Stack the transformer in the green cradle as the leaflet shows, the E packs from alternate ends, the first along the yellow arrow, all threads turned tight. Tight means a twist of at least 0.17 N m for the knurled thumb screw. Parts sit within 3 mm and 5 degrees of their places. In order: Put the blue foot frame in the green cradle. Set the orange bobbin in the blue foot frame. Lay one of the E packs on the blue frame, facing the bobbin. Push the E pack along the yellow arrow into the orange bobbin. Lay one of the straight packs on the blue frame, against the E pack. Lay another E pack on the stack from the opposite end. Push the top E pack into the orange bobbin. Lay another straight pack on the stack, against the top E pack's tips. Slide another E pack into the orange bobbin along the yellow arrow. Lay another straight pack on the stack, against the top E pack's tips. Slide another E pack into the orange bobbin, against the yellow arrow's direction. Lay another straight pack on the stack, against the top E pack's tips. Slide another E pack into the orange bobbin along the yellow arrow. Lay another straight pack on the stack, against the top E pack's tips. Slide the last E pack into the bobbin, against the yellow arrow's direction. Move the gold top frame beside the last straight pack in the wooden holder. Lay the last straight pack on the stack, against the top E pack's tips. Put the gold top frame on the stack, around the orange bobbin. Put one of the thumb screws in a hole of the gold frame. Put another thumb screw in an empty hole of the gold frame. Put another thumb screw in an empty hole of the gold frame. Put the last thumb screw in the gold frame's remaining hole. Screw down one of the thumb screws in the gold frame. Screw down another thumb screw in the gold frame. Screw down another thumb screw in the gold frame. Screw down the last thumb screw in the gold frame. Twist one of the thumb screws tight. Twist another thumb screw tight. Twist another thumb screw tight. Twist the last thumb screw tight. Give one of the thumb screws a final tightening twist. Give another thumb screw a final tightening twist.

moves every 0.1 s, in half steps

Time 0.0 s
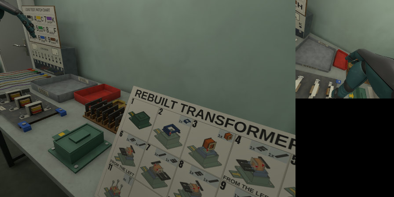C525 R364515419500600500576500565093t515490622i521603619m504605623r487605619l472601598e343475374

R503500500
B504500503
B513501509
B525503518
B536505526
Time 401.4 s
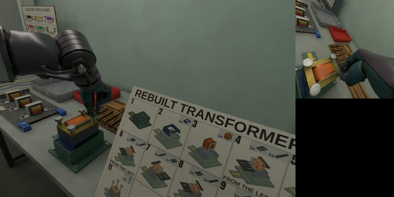C525 R461564357500600500511500599006t515537622i524559622m506557622r492532578l482532570e445514313

R499510498498616501500m501503501
R500510500499614498500
R498510501499612498500
R498510501498612501500m500502502
R499510503498614501500
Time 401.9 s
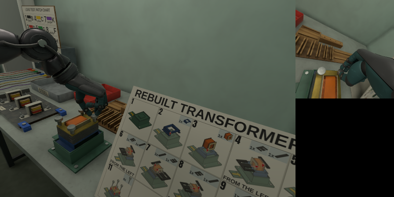C525 R461564357499600500593501537006t515537622i524559622m507558622r492532578l482532570e422514321

R500510504497616499500
R500510504497616499500m500502502
R502510503500616500500
R502510503500616500500
R502510503499616503500m500503503
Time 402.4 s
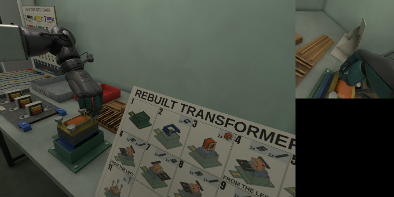C525 R461564357500600501575500434006t515537622i524559622m506557622r492532578l482532570e422514349

R502510503499610503500
R502504503498572501500m500504503
R500498504498522501500
R499498503499462503500
R500500500501412502500
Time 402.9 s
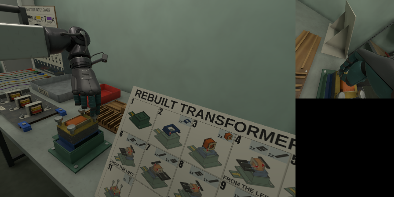C525 R460564358499600500560501420007t515537622i524559622m506559624r492532578l482532570e429513358

R501500497500390500500m500502500
R501500497500384500500
R501502497502384499500m500501499
R501500497503384498500m500498498
R501498497502384499500
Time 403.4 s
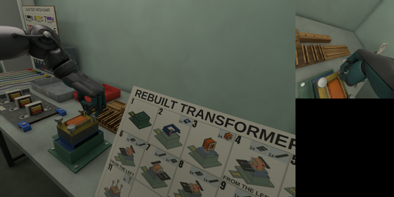C525 R460564357499600499598502518007t515537622i524559622m506559623r492532578l482532570e419513332

R501498497502384499500
R502500496504386500500
R503500498504390500500
R504498500503388501500
R504498500501386502500
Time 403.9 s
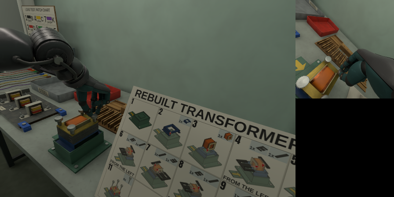C525 R460564357500600498531501595007t515537622i524559622m506559623r492532578l482532570e434513313

R506498501503384501500
R506500501503388501500
R504504500502424503500
R503510501
R500510500499534503500
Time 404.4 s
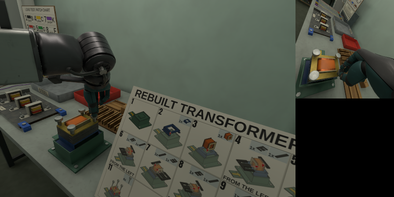C525 R461565357500600500469500595006t515537622i524559622m506557622r492532578l482532570e454514316

R500510500498586501500
R499508498498610501500m500502501
R499508498500616500500t500505498i499497499m500499500r500499498l501500499
R499510498499614498500t501511496i499494498m500496498r500499496l501499497
R498510501497612499500t502516494i499492498m499493498l502499496
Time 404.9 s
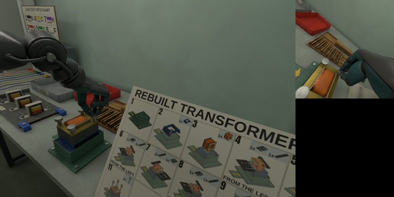C525 R461565357500600500566501575001t515541620i523554621m506559622r492531576l482532568e430514314

R499510503498612501500t502514494i499494498m499492497r500499496l502499496
R499510503500614500500t501509496m499493498r500499496l501499496
R498508504500616500500t499491504i500504501m501501502r499501503l499501504
R498508504498616501500m501503503r499501503l499502504
R499508506498616501500i501503501
